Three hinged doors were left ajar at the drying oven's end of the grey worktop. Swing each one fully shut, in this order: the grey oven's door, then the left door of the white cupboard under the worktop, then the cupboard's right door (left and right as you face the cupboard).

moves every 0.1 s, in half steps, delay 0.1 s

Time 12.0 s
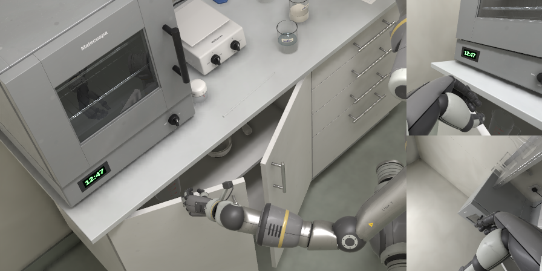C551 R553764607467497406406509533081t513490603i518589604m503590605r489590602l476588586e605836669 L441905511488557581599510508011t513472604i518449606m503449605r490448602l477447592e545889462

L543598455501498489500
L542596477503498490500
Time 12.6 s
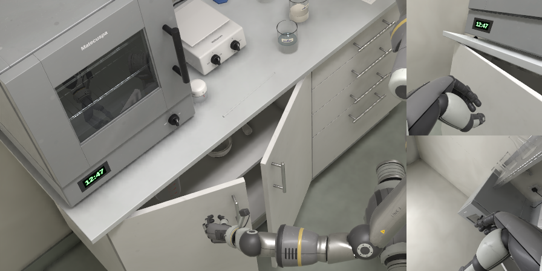C551 R553764607467497406406509533081t513490603i518589604m503590605r489590602l476588586e605836669 L452933507492556582599499511011t513472604i518449606m503449605r490448602l477447592e556898461

L489510553
L486500551500496500500
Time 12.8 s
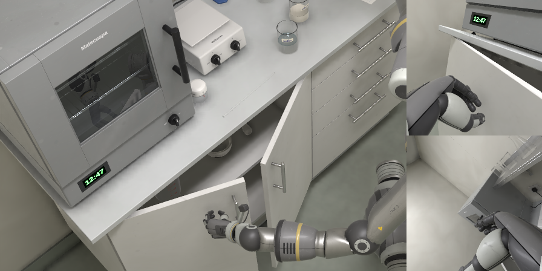C551 R553764607467497406406509533081t513490603i518589604m503590605r489590602l476588586e605836669 L452935513492555583599498511011t513472604i518449606m503449605r490448602l477447592e555899465

L484500550500492500500
L484500555500488500500
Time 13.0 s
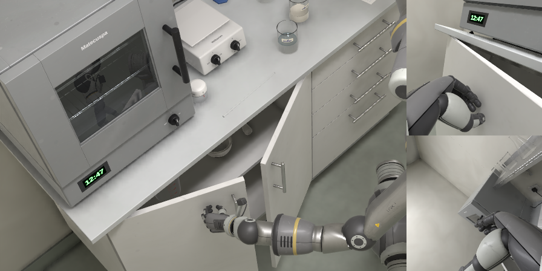C551 R553764607467497406406509533081t513490603i518589604m503590605r489590602l476588586e605836669 L450935518490555583599498513010t513472604i518450605m503449605r490448602l477447592e553899468

L480500557500486500500
L477498558500486500500
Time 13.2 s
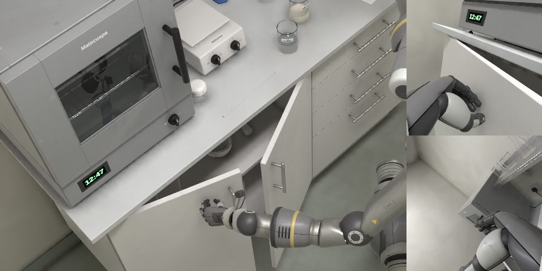C551 R553764607467497406406509533081t513490603i518589604m503590605r489590602l476588586e605836669 L448935524486555582598498518011t513472604i518449605m503449605r490448602l477447592e552899472

L475498557500486500500
L474500556500486500500
